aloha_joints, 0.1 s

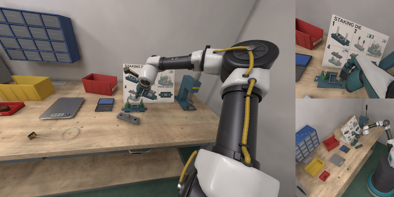R joints -2 127 100 -96 49 -89, 511 -449 136, 28 10 -96, 53 -85 6, 27, tips 15 29 124, 21 70 125, 4 71 125, -13 65 121, -27 66 109. Torso joints 239. Base. Head -48 27. Camera 120 -73 456, 54 -66 -53, -73 -67 10
[-0.036, 2.222, 1.737, -1.667, 0.862, -1.547, 0.28, 0.015, 0.029, 0.124, 0.021, 0.070, 0.125, 0.004, 0.071, 0.125, -0.013, 0.065, 0.121, -0.027, 0.066, 0.109, 0.239, 0.000, 0.000, 0.000, -0.831, 0.468]

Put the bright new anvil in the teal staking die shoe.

[-0.025, 2.162, 1.721, -1.706, 0.762, -1.710, 0.13, 0.018, 0.049, 0.118, 0.020, 0.056, 0.122, 0.005, 0.064, 0.123, -0.013, 0.065, 0.121, -0.027, 0.066, 0.109, 0.239, 0.000, 0.000, 0.000, -0.829, 0.470]
